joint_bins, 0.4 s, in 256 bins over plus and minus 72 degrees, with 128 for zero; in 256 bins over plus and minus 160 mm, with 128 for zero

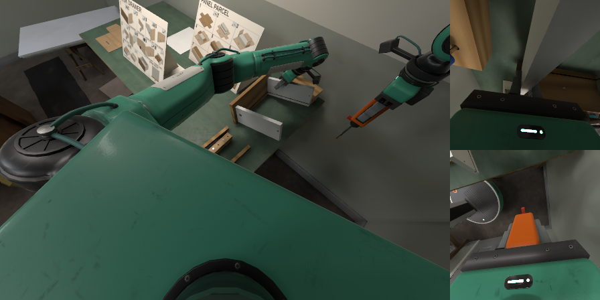R joints 90 45 -80 106 92 -99 -7, 566 -209 261, 0 0 -100, 93 -37 0, 42. L joints 73 2 -76 47 48 -99 -62, 760 83 87, 9 38 -92, -97 24 0, 15. Torso joints 630. Base. Head 28 65. Camera 109 27 619, 37 20 -91, 48 -88 0

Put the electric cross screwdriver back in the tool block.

128 128 128 128 128 128 128 75 128 125 120 132 121 132 118 1 128 128 128 128 128 128
